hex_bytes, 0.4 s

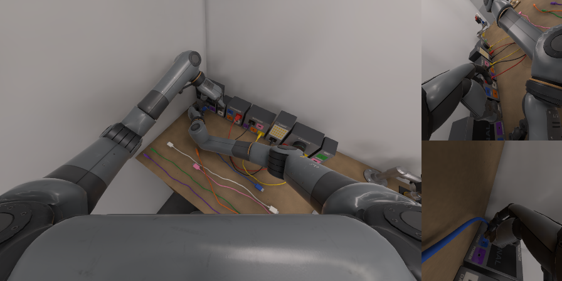R -48 577 555, 50 36 79, -84 -5 55, 0, tips 25 43 122, 25 60 122, 6 35 76, -12 33 68. L 15 484 488, 12 99 11, -93 7 36, 25, tips 17 -18 107, 27 -75 109, 6 -43 74, -13 -40 67. Base. Head 0 58. Camera 1440, 0 85 53, 100 0 0

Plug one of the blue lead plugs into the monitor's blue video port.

7E57FE8497F58007EAFFF800800800800800800800800800800800800800800800800800800BE1800800800800800800800800800800800800800800800800800
